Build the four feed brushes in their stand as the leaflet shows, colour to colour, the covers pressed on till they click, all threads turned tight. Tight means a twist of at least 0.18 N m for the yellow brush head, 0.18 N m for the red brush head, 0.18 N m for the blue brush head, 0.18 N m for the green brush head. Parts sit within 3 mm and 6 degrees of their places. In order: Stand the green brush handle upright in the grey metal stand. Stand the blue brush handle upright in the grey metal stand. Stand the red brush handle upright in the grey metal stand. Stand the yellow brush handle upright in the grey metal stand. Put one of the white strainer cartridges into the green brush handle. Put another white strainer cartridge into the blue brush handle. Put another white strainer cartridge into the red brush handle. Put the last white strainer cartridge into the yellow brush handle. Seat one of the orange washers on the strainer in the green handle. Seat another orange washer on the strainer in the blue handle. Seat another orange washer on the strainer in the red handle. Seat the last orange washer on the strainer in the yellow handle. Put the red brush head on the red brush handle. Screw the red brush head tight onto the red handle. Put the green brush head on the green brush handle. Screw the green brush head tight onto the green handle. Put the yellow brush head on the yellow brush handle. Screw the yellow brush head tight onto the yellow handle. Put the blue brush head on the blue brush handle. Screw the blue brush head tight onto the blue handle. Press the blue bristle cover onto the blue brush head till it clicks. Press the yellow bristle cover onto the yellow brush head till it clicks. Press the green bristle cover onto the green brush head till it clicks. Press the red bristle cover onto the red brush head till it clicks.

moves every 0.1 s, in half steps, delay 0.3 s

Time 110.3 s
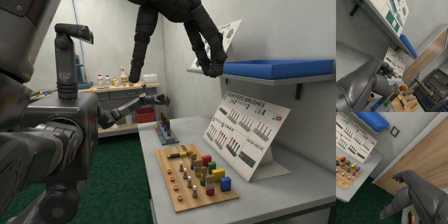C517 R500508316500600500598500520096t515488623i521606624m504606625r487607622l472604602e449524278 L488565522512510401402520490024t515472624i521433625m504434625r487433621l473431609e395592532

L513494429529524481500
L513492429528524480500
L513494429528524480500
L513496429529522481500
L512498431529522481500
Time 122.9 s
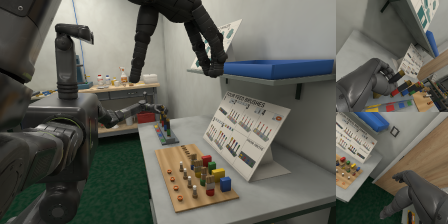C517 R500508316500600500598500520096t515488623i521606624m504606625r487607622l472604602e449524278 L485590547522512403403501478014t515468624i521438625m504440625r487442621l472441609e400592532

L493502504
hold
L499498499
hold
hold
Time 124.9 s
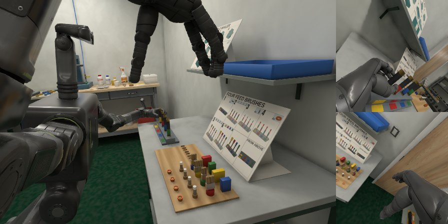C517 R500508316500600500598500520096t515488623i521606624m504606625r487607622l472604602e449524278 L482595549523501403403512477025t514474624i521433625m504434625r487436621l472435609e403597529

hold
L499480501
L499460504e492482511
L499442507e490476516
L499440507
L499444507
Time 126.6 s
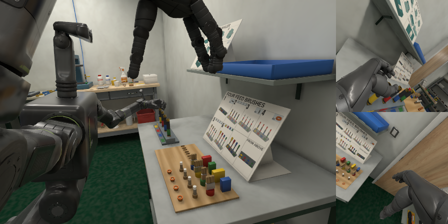C517 R499505316500600500598500520096t515488623i521606624m504606625r487607622l472604602e449522278 L482577551523501403403512477026t514474624i521433625m504433625r487433622l472431609e402591531

R506464500e500458500 L503464500e525456486
R508482500 Le523472488
R506498500 L503496500
hold
L501498499
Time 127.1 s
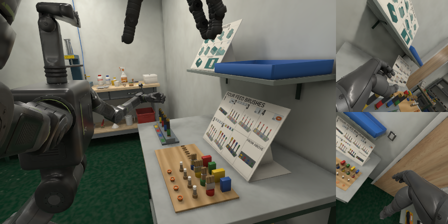C517 R499494316501600500598499520096t515488623i521606624m504606625r487607622l472604602e449511279 L481565551523501403403512477026t514474624i521433625m504433625r487433622l472431609e410582527

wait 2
Li500499501
Lt500507501i501491502m500495501r501502498
Lt500520502i502478502m500484502r501517488l503510497
Lt501531500i502469499m501471501r502525470l506523485
Lt501530497i502472497m502469499r503523456l507530464
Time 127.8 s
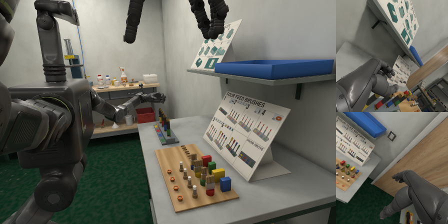C517 R500494316501600500598499520096t515488623i521606624m504606625r487607622l472604602e448510279 L482566551523501403403512477026t514474624i521432625m504433625r487433622l472431609e411581526

Lm502478498r502509461l503518458
Lr501501478l501505470
Lr500498493
Lr500499497l500499496
hold
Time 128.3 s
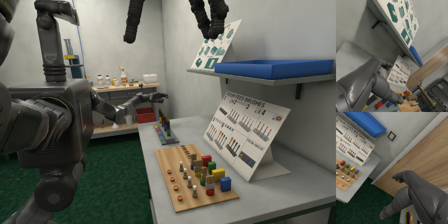C517 R500494316501600500598499520096t515488623i521606624m504606625r487607622l472604602e448510279 L482566551523501403403512477096t515509624i524395625m506397626r490461575l479462573e411581526

hold
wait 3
L501474490503502500500t500494502i500502501m500502500
L504454476507504499500t500487502i500507501m500507500
L511456446517510494500t500484501i500511501m500512500
L516476415525514491500t500488500i500512500m500512500
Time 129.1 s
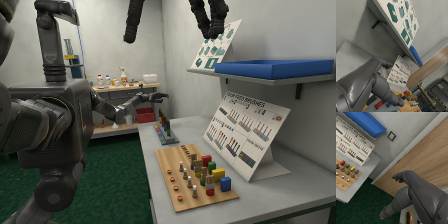C517 R500494316501600500598499520096t515488623i521606624m504606625r487607622l472604602e448510279 L482566551523501403403512477096t515512623i524394624m506394625r490459566l479461560e411581526

L521494392532518490500t500491500i500511500m500512500
L521500387535518490500t500489500i500511500m500512500
L520504388535518490500t500486500i500512500m500512500
L519504387534518488500t500488500i500511500m500512500
L519504387534520488500t500491500i500512500m500512500
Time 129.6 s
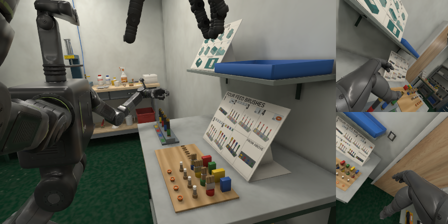C517 R500494316501600500598499520096t515488623i521606624m504606625r487607622l472604602e448510279 L485560534514519403403520490066t515492625i524411625m506411625r490459566l479461560e412586523

L520504385535520490500t500491500i500512500m500512500
L521504387535518490500t500494500i500509500
L520504388534518488500t500496499i500502499m500502499r500500499l500500499
L519506387534518488500t500499500i500502500m500502500r499500500l501500500
L519510387535518487500t500499500i500501500m500501500
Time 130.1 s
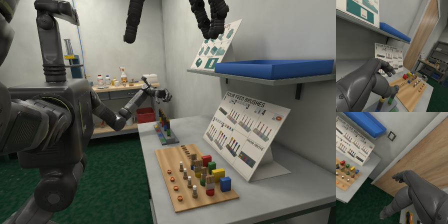C517 R500494316501600500598499520096t515488623i521606624m504606625r487607622l472604602e448510279 L489562506501547412405528514030t515475625i524431626m506431625r490459566l479461560e414591517

L519514387534518488500t500497499i500503500m500502500r500500498l500500499
L519518387535518490500t500497500i500503500m500503500r501500500l500501500e542502477
L517522388535518490500t500496499m500502499r500500499l500500499
L517526388535518487500t500500501m500501500r500500501l500500501
L517528388535518487500t500498500i500501500m500501500
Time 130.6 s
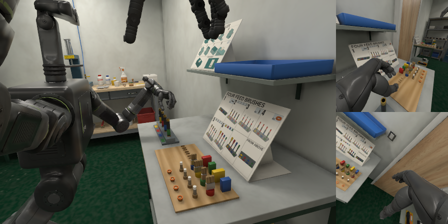C517 R500494316501600500598499520096t515488623i521606624m504606625r487607622l472604602e448510279 L494566479494571430412529537022t515471624i524434625m506434625r490460565l479461559e421593513

L517530388534518488500t500498499i500502499m500502500r500500498l500500499
L516530390534518488500t500501500i501500500m500501500r500500501l501500500
L516530390534518488500i500499500r500500501
L516530390535518490500l500500501e566488447
L516530390535518490500e569486438
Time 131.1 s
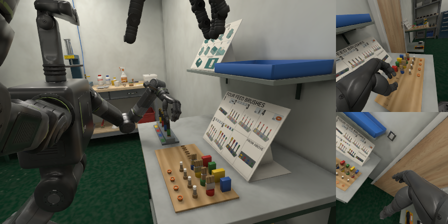C517 R500494316501600500598499520096t515488623i521606624m504606625r487607622l472604602e448510279 L499574452492589455422522558016t516468624i524437625m506437625r490460565l478461559e432592507

L516530390534518488500e567484431
L514534391534518488500
L512546402531516488500
L509560419524512490500e529482467
L505566455514508494500e506496494
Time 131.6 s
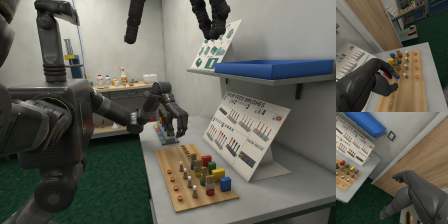C517 R500494316501600500598499520096t515488623i521606624m504606625r487607622l472604602e448510279 L504582426495599485434508574019t515470624i524436625m506437625r490460566l478461560e448589494

L501564484
L499542501
hold
hold
hold
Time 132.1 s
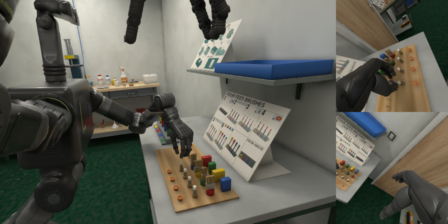C517 R500494316501600500598499520096t515488623i521606624m504606625r487607622l472604602e449510279 L506596412499600501440499580019t515470624i524436625m506437625r490460566l478461560e454587487

hold
hold
hold
L499498504
hold
hold
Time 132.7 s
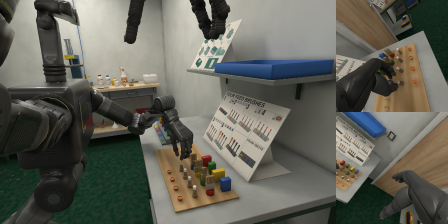C517 R500494316501600500598499520096t515488623i521606624m504606625r487607622l472604602e448510279 L506597412500600500440500580019t515470624i524436625m506437625r490460566l478461560e453588487

hold
L500520503
L501538504t500497500i500502500m500502500
L501544504t500495500i500504500m500504500
L500528503t500495500i500504500
L499512501t500495500i500504500m500504500
